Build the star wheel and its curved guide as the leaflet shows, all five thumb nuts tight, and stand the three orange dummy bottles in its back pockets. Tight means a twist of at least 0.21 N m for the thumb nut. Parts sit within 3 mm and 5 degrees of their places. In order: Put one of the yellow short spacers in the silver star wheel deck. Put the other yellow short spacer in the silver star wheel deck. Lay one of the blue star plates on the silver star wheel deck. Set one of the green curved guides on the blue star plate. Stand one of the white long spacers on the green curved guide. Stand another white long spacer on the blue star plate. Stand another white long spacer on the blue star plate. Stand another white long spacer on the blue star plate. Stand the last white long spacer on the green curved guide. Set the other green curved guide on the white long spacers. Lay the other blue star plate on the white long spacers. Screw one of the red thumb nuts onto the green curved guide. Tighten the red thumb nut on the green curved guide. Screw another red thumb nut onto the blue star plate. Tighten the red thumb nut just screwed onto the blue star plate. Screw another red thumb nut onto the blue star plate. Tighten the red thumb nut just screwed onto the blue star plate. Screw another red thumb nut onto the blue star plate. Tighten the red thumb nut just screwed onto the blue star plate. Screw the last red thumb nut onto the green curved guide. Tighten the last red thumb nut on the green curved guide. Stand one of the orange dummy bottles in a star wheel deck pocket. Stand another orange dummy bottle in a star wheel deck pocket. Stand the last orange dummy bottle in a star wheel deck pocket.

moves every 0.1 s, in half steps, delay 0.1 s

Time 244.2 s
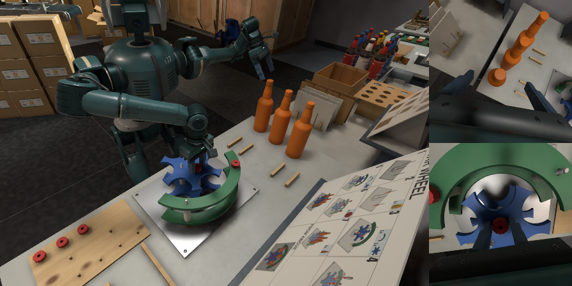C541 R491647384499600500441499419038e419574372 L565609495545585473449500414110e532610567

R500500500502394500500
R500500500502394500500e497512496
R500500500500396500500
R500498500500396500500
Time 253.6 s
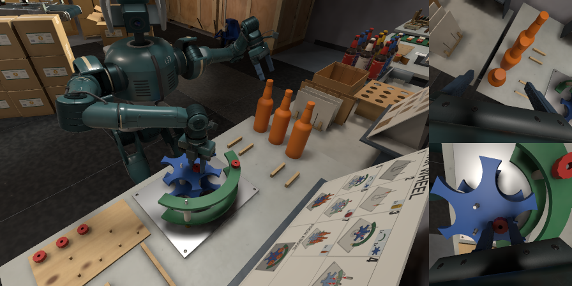C541 R491648384500600500588500453029e418582369 L565609495545585473449500414110e532610567

R502500500500610500500
R502500500500610500500
R502500500498610500500e503482506
R500500500498610500500
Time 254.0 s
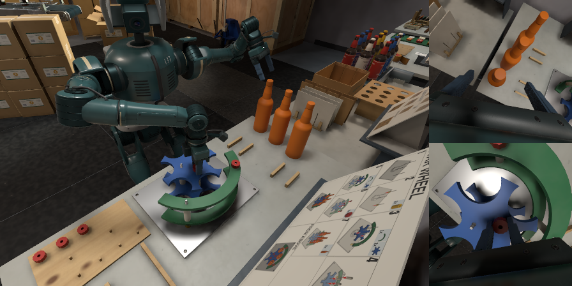C541 R491648384500600500537500407029e418579370 L565609495545585473449500414110e532610567

R500500500498610500500
R500500498498612500500
R502500498498612500500e507478511
R500500498498610502500
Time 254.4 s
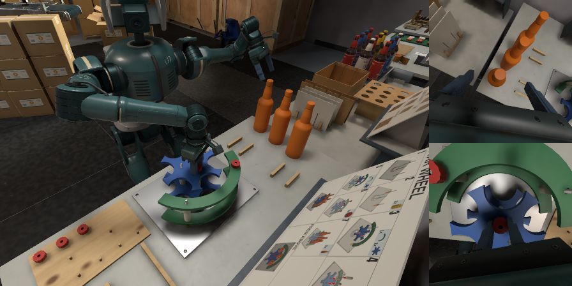C541 R491648384500600500448500415029e418576371 L565609495545585473449500414110e532610567

R500500498498610502500
R500500498498612502500
R500500498498612502500
R500500498498610502500e510474515
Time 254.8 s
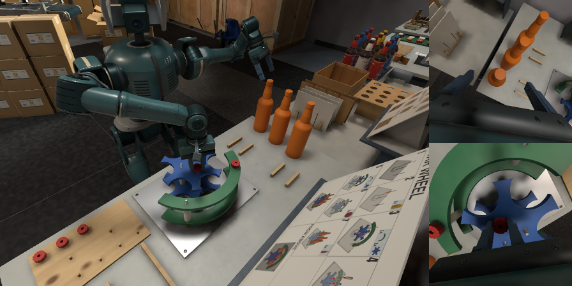C541 R491648384500600500405500470029e419571373 L565609495545585473449500414110e532611567

R500500498500610502500
R500500498500612502500
R500500498500604502500
R500500498500566502500
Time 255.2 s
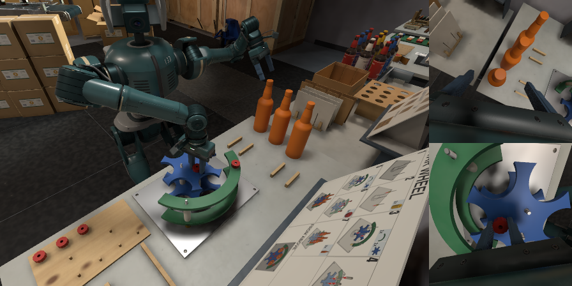C541 R491648384500600500419500558029e421567376 L565609495545585473449500414110e532610567

R500500500500528500500
hold
R500500500500504500500
R500500500500504500518
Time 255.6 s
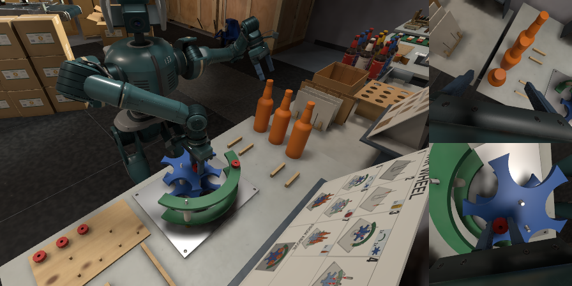C541 R491648384500600500438500578030e421565377 L565609495545585473449500414110e532610567

hold
hold
hold
R500496500
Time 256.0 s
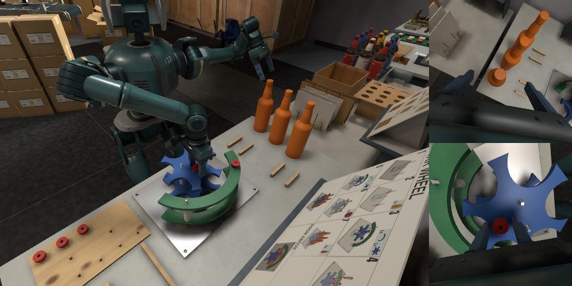C541 R491648384500600500439500579048e421565377 L565609495545585473449500414110e532610567

R498470500500494500500
R491444495500484500500
R456448480500456500500
R422470464500430500500
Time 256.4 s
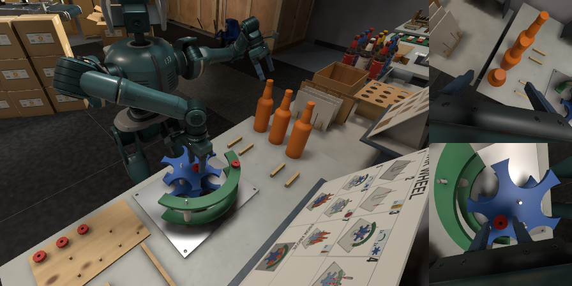C541 R490642383500600500435500576048e419562377 L565609495545585473449500414110e532610567

R401494455500418500500
R399508455500416500500e397514470
R399516457500414502500
R401520457500414502500
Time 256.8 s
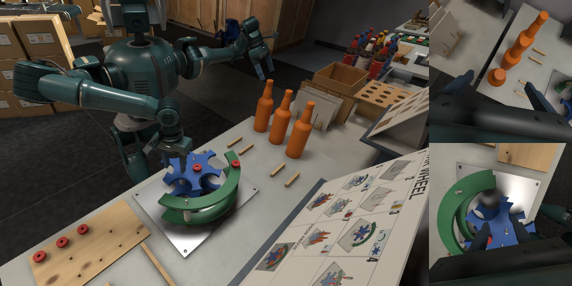C541 R471639375501600500404501529048e398564371 L565609495545585473449500414110e532610567

R401526457500414502500
R399528455500414500500
R401530457500414500500
R403532457500416502500e402558509
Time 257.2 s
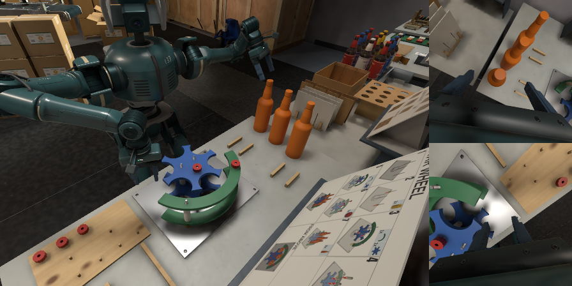C541 R449644365501600500406500466048e376572368 L565609495545585473449500414110e532610567

R403534457500416502500e409558516
R403536455500414500500e414552525
R405538457500414500500e419558530
R405542457500414502500e429554533
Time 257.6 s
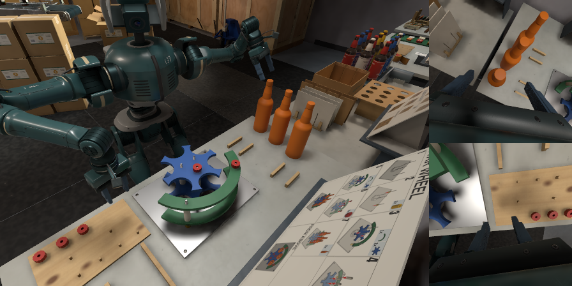C541 R428651356501600500444500417048e355584372 L565609495545585473449500414110e532610567

R407546458500414502500
R410550460500414500500
R424556466500420500500
R439556472500430500500
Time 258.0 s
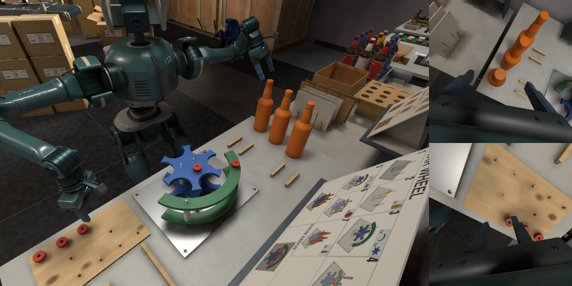C541 R408661347500600500504500400048e341594380 L565609495545585473449500414110e532610567

R466536485500458502500
hold
R502500500498498500500
R502500500
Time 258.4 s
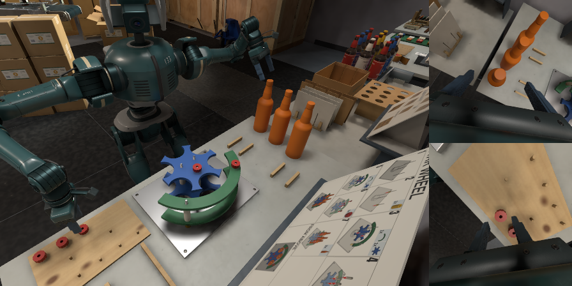C541 R399669343500600500536500407048e337597382 L565609495545585473449500414110e532610567

hold
R500502500
R500518498
R500534498
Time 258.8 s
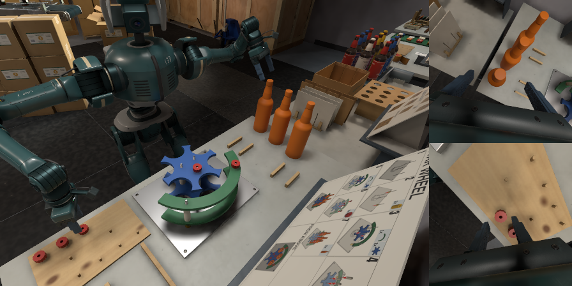C541 R399669343500600500536500407048e337597382 L565609495545585473449500414110e532610567

R500542498
R500540500
R500532500
R500522500
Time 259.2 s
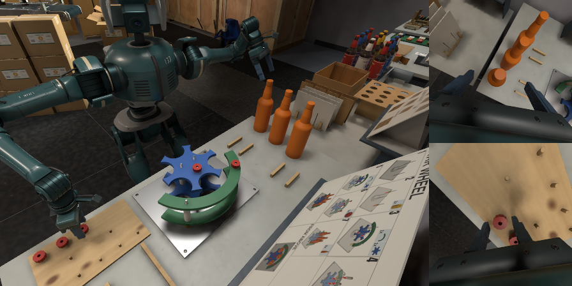C541 R399678343500600500536500407048e339597381 L565609495545585473449500414110e532610567

R500512500
hold
hold
hold
R500500500500500500460
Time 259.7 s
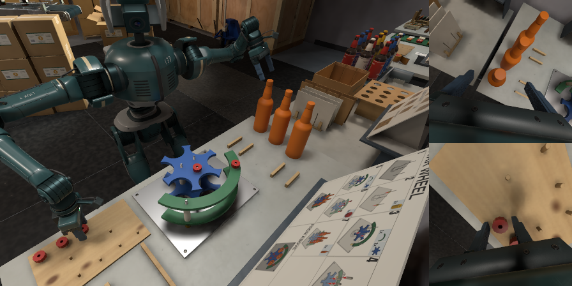C541 R399680343500600500536500407048e340597380 L565609495545585473449500414110e532610567

R500500500500500500460
R500500500500500500460
R500500500500500500465
hold
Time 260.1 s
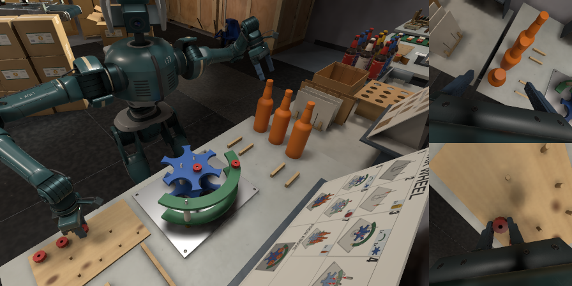C541 R399680343500600499536499407029e340597380 L565609495545585473449500414110e532610567

hold
R502484502500496500500
R504458503500488500500
R521438511500472500500
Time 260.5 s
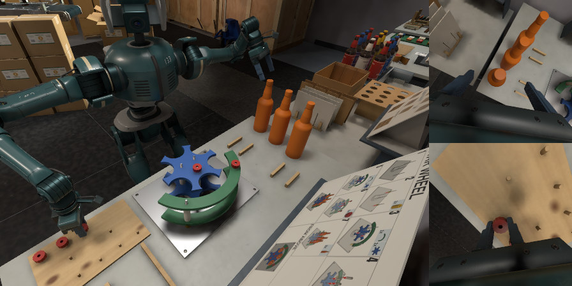C541 R399679343500600500537500407029e340597380 L565609495545585473449500414110e532610567

R545432528502448500500
R565434541502430500500
R575442546500424500500
R578450549500422500500
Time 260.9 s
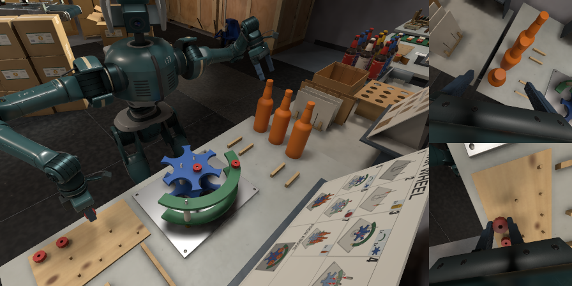C541 R408665348500600500567500426029e341595379 L565609495545585473449500414110e532610567

R580454551500422500500
R582458551502424500500
R582460551500426500500
R582462553500424500500
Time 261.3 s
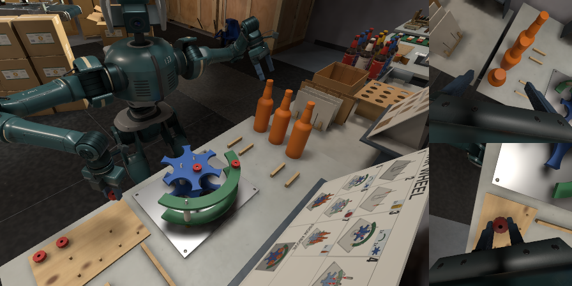C541 R427654360500600500598500482029e352590372 L565609495545585473449500414110e532610567

R584464553500424500500e578464474
R586466554502424500500e584466477
R586466554502424500500e587472481
R584468553502424498500e588476487
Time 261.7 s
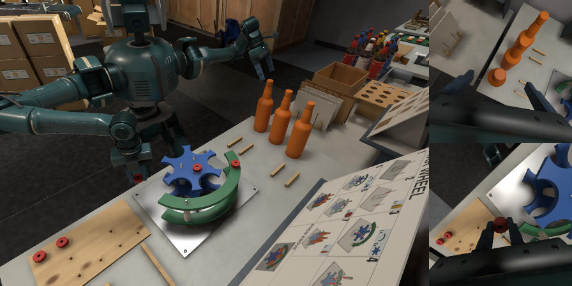C541 R446646372499600500592501538029e369583366 L565609495545585473449500414110e532610567

R586470554500424498500e592476494
R586474554500424498500e595480500
R588476554500424500500e596484504
R588478554500424500500e597490511
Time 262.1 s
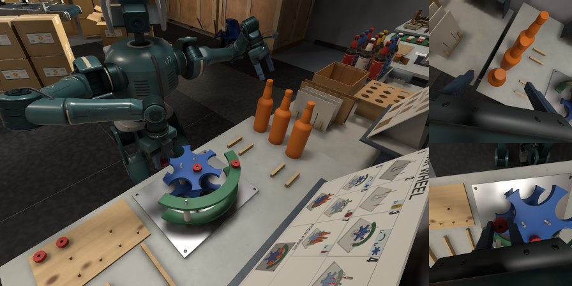C541 R464640384500600500557500582029e389578365 L565609495545585473449500414110e532610567

R588482556500424498500e597494517
R582494553500428498500e588502520
R573510546500432498500e580510521
R550518531500450500500
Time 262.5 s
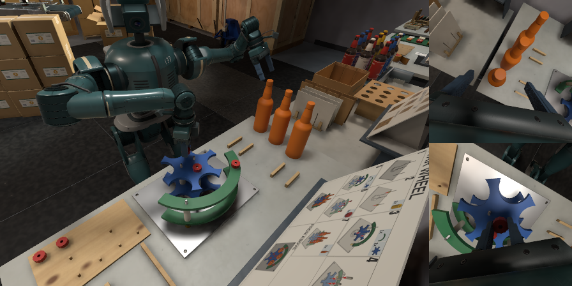C541 R480637394500600500512500599029e410577368 L565609495545585473449500414110e532610567

R523510513500476500500
R504502503
hold
hold
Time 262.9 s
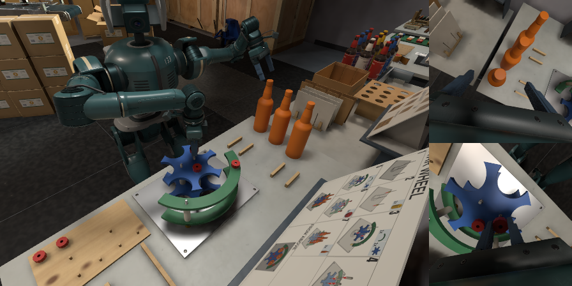C541 R487639398500600500488500599029e418579370 L565609495545585473449500414110e532610567

R500510500
R498520500
R498522500
R500516500
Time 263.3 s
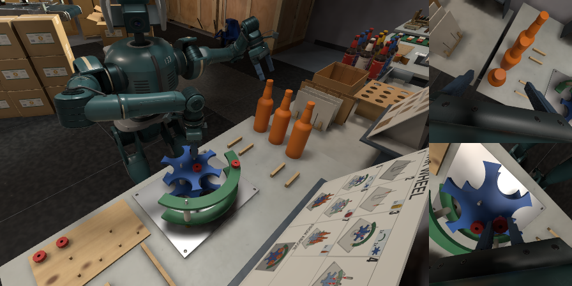C541 R487641398500600500488500599029e418580370 L565609495545585473449500414110e532610567

R500514500
R500514500
R500514500
R500512500
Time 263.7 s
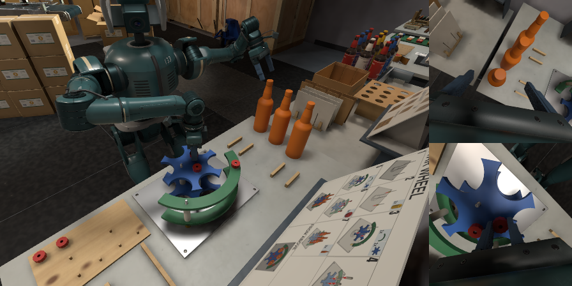C541 R487645398500600500489500599029e418581370 L565609495545585473449500414110e532610567

R500508500
hold
hold
R500504500500546500500
R500504500500592500500
